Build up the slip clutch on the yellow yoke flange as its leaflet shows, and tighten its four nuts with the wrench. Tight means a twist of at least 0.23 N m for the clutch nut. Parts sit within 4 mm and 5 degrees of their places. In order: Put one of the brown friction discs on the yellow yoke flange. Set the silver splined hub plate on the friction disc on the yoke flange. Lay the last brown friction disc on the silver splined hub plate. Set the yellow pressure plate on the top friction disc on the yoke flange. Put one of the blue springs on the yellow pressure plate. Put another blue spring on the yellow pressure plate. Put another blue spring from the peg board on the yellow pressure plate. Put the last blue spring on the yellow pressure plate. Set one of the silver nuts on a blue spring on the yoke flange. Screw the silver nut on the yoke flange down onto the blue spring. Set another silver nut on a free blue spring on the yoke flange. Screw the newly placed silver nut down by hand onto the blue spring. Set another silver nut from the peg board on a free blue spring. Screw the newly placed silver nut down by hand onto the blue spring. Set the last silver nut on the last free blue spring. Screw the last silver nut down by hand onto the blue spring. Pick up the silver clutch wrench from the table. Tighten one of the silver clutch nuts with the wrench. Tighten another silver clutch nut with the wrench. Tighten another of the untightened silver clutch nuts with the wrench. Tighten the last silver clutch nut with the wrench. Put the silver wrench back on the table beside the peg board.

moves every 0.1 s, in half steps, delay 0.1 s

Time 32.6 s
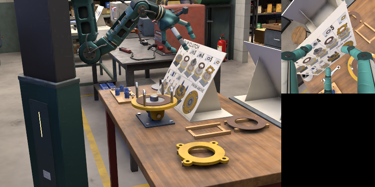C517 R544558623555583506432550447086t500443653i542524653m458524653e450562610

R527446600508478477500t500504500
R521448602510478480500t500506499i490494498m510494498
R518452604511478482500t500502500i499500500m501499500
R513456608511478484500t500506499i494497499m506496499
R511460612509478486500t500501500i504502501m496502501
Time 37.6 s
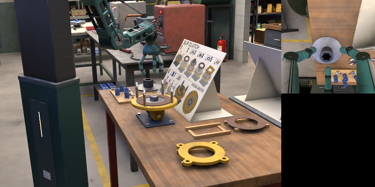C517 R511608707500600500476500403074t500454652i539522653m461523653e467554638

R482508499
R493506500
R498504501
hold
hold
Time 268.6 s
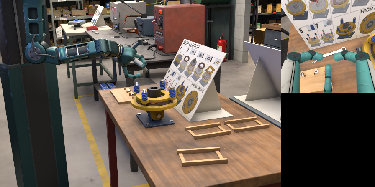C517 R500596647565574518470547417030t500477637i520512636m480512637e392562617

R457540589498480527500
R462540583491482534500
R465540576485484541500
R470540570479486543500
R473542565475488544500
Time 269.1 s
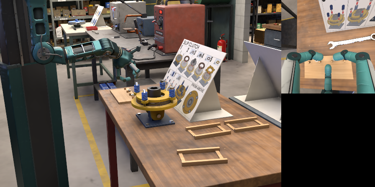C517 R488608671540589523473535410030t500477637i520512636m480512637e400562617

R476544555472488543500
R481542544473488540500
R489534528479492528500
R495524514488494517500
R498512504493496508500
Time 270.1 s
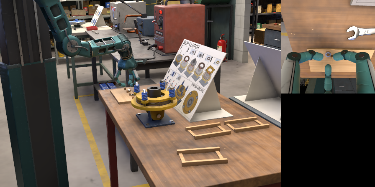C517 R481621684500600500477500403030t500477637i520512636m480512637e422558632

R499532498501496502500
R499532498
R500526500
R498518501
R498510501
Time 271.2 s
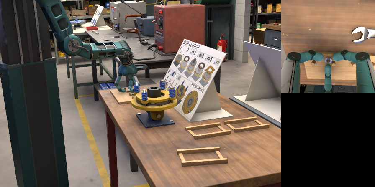C517 R481629685500600500479500402028t500478636i520511636m480511636e423558632

Rt500504500i496498500m504498500
Ri496498500m504498500
Rt500503500i496498500m504498500
Rt500503500i496498500m504498500
Rt500500499i499499499m501499499
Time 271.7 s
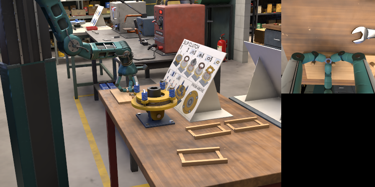C517 R481629685500600500479500402016t500484636i514508636m486508636e423558632

Rt500502498i496498497m504498497
Rm504497496
Rt500504498i495497497m505497497
hold
hold
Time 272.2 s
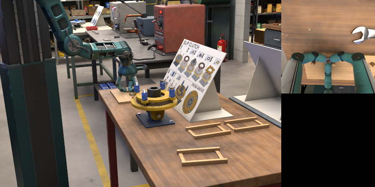C517 R481629685500600500479500402014t500485635i513508635m487508635e423558632

R500496500
R500486500
R500464497503500498500
R500442490505502494500
R504430469511504484500
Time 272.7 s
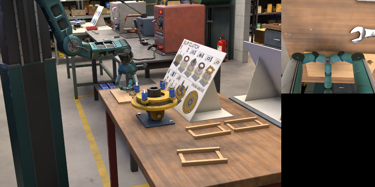C517 R481625684500600501479501402013t500485636i513508636m487508636e422558631

R507426445518504474500
R509430426520506470500
R511436412517506470500
R515446404512506469500
R519452398506508471500
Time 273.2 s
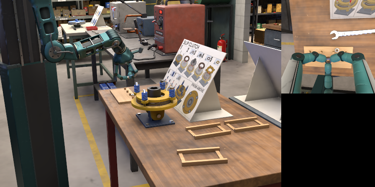C517 R484606669523596515477520405013t500485636i513508636m487508636e406562619

R520458396501510474500
R520462393498510477500
R520464390491510482500
R522466386488510487500
R524470388485510494500
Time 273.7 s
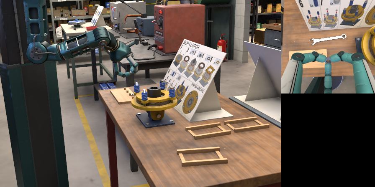C517 R489594641545588513475527407013t500485636i513508636m487508636e394562617

R525474386483510500500
R527478385483510508500
R526478384485510514500
R526482384490510520500
R526486384492510526500
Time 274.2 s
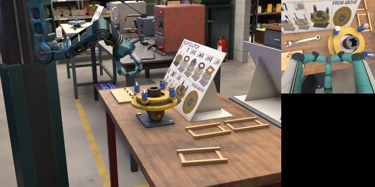C517 R495587610544590498467514407013t500485636i513508636m487508636e405562616

R528492387497510532500
R527498392500508537500
R524506405506508538500
R519514421510506537500
R510518450509504528500
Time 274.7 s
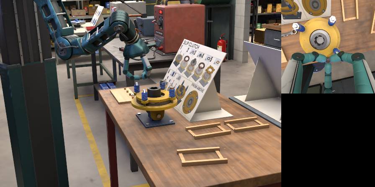C517 R500586581515599495457502410013t500485636i513508636m487508636e431554599

R505518476505504516500
R500512493
hold
R498500501500500500500
hold
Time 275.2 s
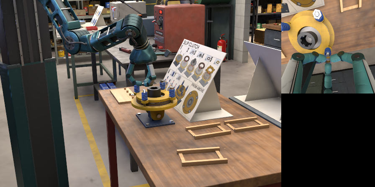C517 R501590574501600500455500411013t500485636i513508636m487508636e439549592

hold
R502508499
R501514502
R500520503498500501500
R498522501
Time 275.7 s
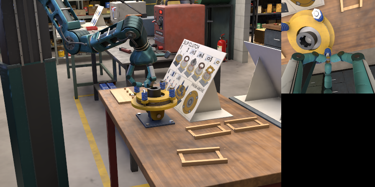C517 R501592574500600500454501411013t500485636i513508636m487508636e439549592

R500518500
R500510500
R500504500
hold
hold
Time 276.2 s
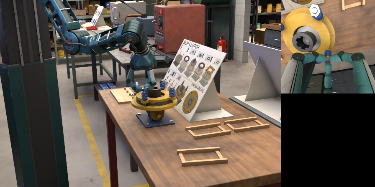C517 R501595574500600500455500411013t500486636i513508636m487508636e438549593

R501504502500536500500
R500506500500570500500
R500506500500582500500
R500506500500584500500
R501504502499584498500
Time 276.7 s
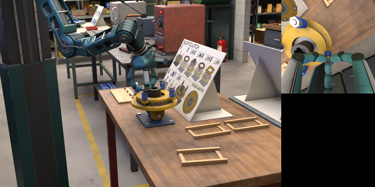C517 R501596574499600500418500442013t500486635i513507635m487507635e434553597

R501504502499584498500
R500504500500584500500
R500504500500578500500
R501504502499550498500t500502499i496496497m504497498
Ri496496497m504497498
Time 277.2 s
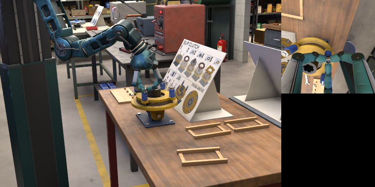C517 R501596574500600500401500512013t500486635i513507635m487507635e427556603

Ri496496497m504497498
Ri496496497m503497498
Ri497497498m503497498
Rt500501500i499499500m501499500
Rt500499500i501500500m499500500
Rt500498500m499501500
Rt500498500i501501500m498501500
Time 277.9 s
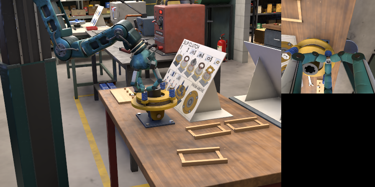C517 R501596574501600499401501515014t500485635i514508636m487508636e427557604

Rt500497500i502501500m498501500
Rt500498500
hold
R500498500
R499486498t500499500m499501500
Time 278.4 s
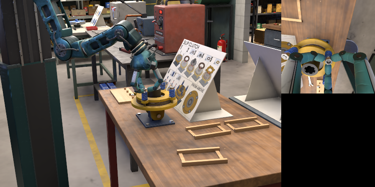C517 R501596574500600500401500515020t500482635i516509636m484509636e427557604

R499476498t500499501m499501501
R502482499i501501501
R500492500t500499501
hold
hold
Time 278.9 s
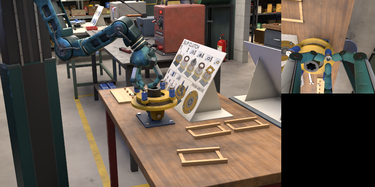C517 R501592574500600500401500515022t500481636i517510636m483510636e428556604

R500500500
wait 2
R500500500501454502500t500505500i496497500m504497500
R500500500501408502500
R500498497500392500500t500505500i495497500m504497500
R500500497500390500500t500501499i498499498m502499498
R502500499500388500500t500506496i492495494m508495494
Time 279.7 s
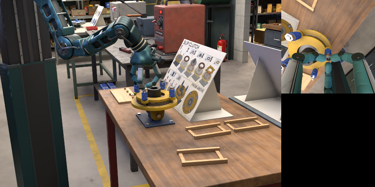C517 R501592574499600499407499462013t500485637i513508637m487508637e431554599

R503502500503396500500t500501499i498499499m502499499
R501512502503436500500t500504497i493496496m506496496
R500522500500484500500t500499502i503501503m497502503
R499518498500542500500t500501500i498499500m502499500
R497514500501590502500t500502500i497498499m504498499
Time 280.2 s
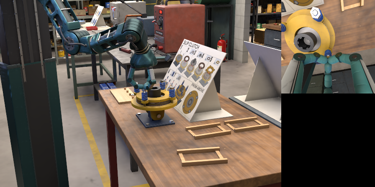C517 R502594574500600500453500412003t500490633i508504633m492505632e438549593

R497514500501610502500
R497514500501614502500
R498514501500614500500t500500501i497499500m503498500
R497512502500606500500i498499500m502499500
R500500503500566500500t500499502i499499501m502499501
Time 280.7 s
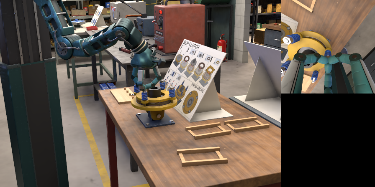C517 R501594573500600500401500486002t500491633i508504633m492505633e429555601

R500490503500518500500i500500501m501499501
R500490500499460498500m500500501
R500494500499414498500t500497502i503502502m497502502
R499496498500394500500
R500498497500410500500
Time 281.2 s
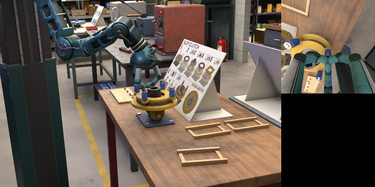C517 R501593574500600500402500482003t500489635i508505634m492505635e429555601

R503500498502454499500
hold
hold
R498498501
hold
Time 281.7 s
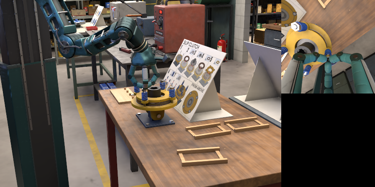C517 R501593574500600500417500444008t500487636i510506636m489506636e433553597

hold
R500500500500472500500
R500500500500444500500
R502500499500434500500
R502502499500438500500
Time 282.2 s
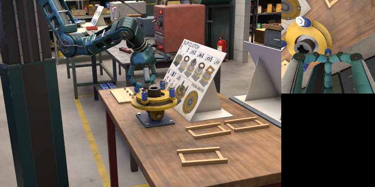C517 R501592574500600500430500428008t500487636i510506636m489506636e435552595

R499512498500462500500
R497522500501494502500
R497520500501544502500
R497518500501590502500t500499502i501501502m500500502
R497518500501610502500
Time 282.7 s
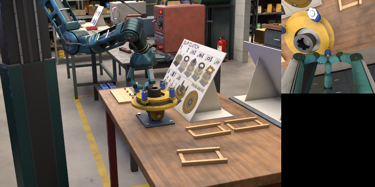C517 R501594574501600500443500418007t500488634i510506635m489506635e437550594

R498516501501614502500t500498503i502501503
R498516501501614502500m499501503
R498514501500606500500t500498504i503502504m498501504
R500504503500566500500t500497504
R500494503500518500500t500497504
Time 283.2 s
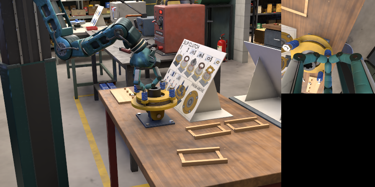C517 R501594573500600500400500504006t500489635i510506635m490506635e428556603

R500494500501460502500i503502503m498501503
R500496500500414500500t500498502i502501501m499501501
R502498499499394498500i500500499m500500499
R502500499500390500500t500500499i499499498m501500498
R502500499500388500500
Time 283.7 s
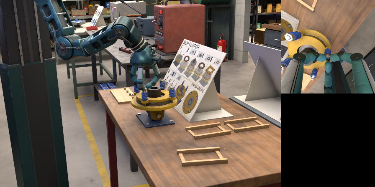C517 R501593574500600500407500462012t500486639i513507638m488507638e431555599

R502502499502396499500t500501498
R502512499502436499500
R502522499500484500500t500501499
R497520500501544502500
R497518500501590502500i500500502
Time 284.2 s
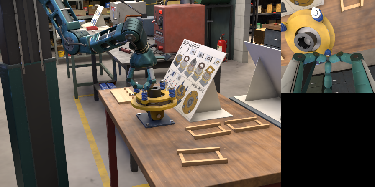C517 R501594574501600500453500412009t500486637i511506635m489506635e438549593

R497516500501610502500
R498516501501614502500i501501503m499501503
R498516501501614502500t500502500m498501504
R498514501500606500500i502501504
R498502501500568500500
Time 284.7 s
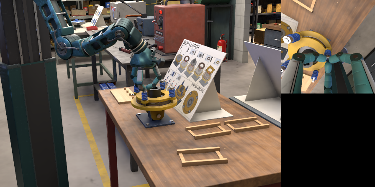C517 R501594573500600500401500485008t500486637i510506634m490506634e429555601

R498492501500518500500t500503499i503501504m498501504
R500492500498460501500m498501503
R500496500499414498500t500503498i502501502
R499498498500394497500t500501499i500500499m500500499
R499498498500390500500t500499500
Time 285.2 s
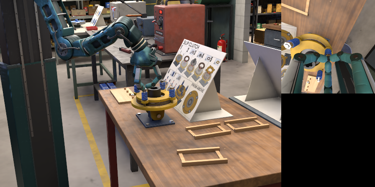C517 R501593574499600500402499482009t500489636i512507638m488507638e429555601

R502498499500388500500
R504502499502396499500i499500499m500500499
R503514498502436499500t500499500
R502522499500484500500
R497520500500544503500
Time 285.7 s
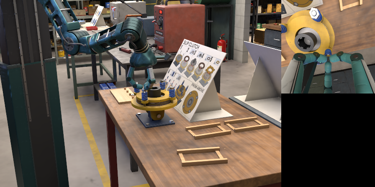C517 R501593574501600500453501412008t500488636i511506636m489506636e438549593

R497518500500590503500t500499502
R497518500501610502500
R498516501501614502500t500498503i502501503m499501503
R498516501501614502500
R498514501500606500500t500497504m499501504
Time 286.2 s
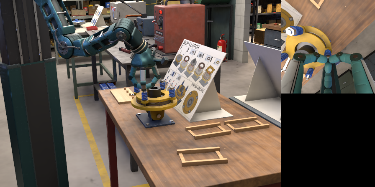C517 R501594573500600500406500465006t500489634i510506635m490506634e431554599

R498504501499566498500i503502504m498501504
R500494503500518500500t500497504
R501494502498460501500
R502496499498414501500t500498502
R500498497500394500500i500500499m500500499
